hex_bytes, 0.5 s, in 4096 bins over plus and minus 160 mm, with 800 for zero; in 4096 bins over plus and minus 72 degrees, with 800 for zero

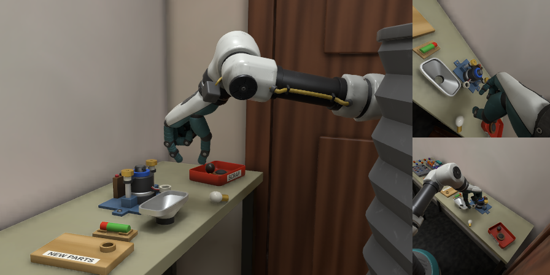R -33 186 795, 9 96 27, -95 0 31, 19, tips 15 21 124, 15 68 125, 6 43 73, -10 40 65, -21 39 59. Base. Camera 284, 0 18 98, 100 0 0

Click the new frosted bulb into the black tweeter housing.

78A72B85B8BE7339F0CCF7FD7EE80380283280A7FF7FF819800800800800800800800800800
